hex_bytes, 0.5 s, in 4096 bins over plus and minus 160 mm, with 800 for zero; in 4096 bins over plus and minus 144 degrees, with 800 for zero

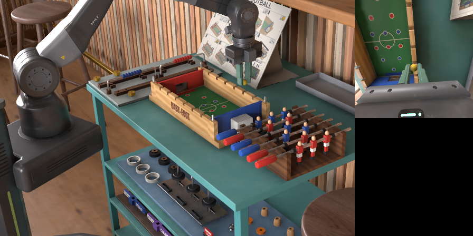R 161 774 1726, 0 100 1, 86 0 51, 19. Base. Camera 897, -3 46 89, 100 7 0

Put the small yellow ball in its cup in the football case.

2BC68880B800800800DDE800800800
